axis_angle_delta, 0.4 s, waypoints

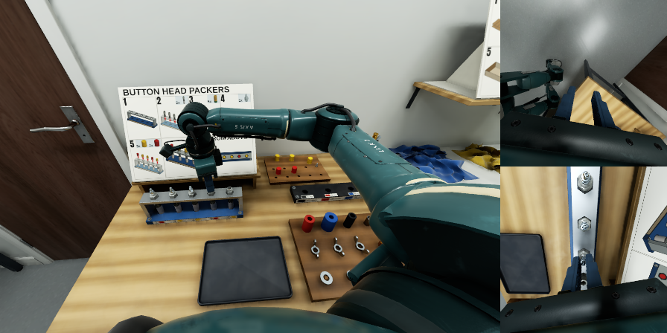R 490 -133 119, 0 -2 -100, 98 -20 1, 10. L 330 330 238, 0 1 -100, 100 0 0, 29. Base. Head -30 39. Camera 103 -43 499, 67 -39 -63, -51 -86 0

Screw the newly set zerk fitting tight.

right position: 0.0 0.0 0.1; rotation: -0.02 -0.02 -1.00 6.0; gripper: 2.5
left position: 0.0 0.0 0.0; rotation: -0.78 0.63 -0.01 0.5
base: 0.0 0.0 0.0
